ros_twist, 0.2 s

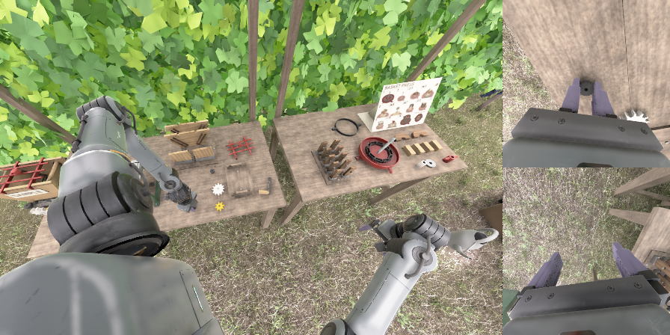R 628 -133 224, 0 0 -100, 0 100 0, 94. L 77 445 19, 0 0 -100, 75 66 0, 25. Base. Head 57 60. Camera 196 56 904, 27 42 -87, 84 -54 0

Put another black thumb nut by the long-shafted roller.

right_twist: {linear: {x: 0.000, y: 0.000, z: 0.000}, angular: {x: 0.00, y: 0.00, z: 0.00}}
right_gripper: {position: 0.094}
left_twist: {linear: {x: -0.102, y: 0.095, z: 0.140}, angular: {x: -0.02, y: 0.01, z: 0.66}}
left_gripper: {position: 0.000}
cmd_vel: {linear: {x: 0.000, y: 0.000}, angular: {z: 0.00}}
head: {pan: 0.00, tilt: 0.00}
